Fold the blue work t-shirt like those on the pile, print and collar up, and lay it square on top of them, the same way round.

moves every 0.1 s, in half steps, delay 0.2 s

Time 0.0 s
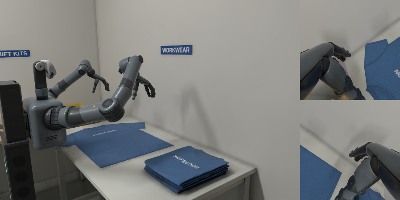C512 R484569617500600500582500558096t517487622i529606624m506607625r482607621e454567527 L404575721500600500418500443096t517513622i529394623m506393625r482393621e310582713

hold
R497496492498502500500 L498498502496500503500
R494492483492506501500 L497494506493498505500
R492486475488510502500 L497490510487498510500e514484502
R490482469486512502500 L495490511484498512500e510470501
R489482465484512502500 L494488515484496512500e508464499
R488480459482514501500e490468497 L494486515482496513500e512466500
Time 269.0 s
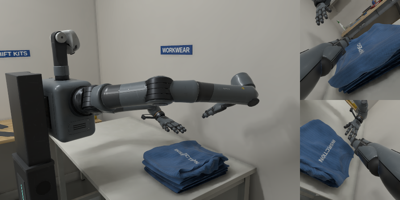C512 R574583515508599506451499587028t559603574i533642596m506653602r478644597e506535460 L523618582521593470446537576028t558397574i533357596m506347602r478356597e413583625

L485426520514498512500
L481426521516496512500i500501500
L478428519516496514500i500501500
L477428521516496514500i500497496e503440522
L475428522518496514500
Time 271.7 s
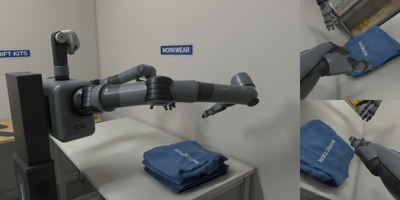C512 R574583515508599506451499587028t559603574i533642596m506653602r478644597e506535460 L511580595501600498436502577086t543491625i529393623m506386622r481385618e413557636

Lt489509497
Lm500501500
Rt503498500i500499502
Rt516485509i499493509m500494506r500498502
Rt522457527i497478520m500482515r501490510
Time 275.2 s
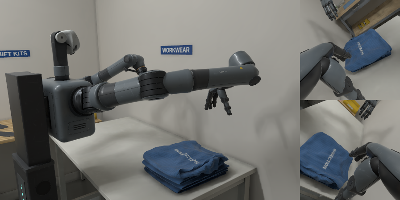C512 R567563505506600504451499587096t517487622i529606623m506607624r482607621e501530455 L494565602500600500433500574096t517513622i529398625m506393625r482393621e400553644

hold
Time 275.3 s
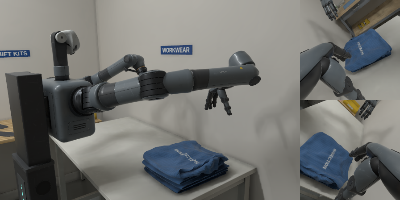C512 R567563505506600504451499587096t517487622i529606623m506607624r482607621e501530455 L494565602500600500433500574096t517513622i529398625m506393625r482393621e400553644

hold
hold
hold
hold
hold
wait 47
done
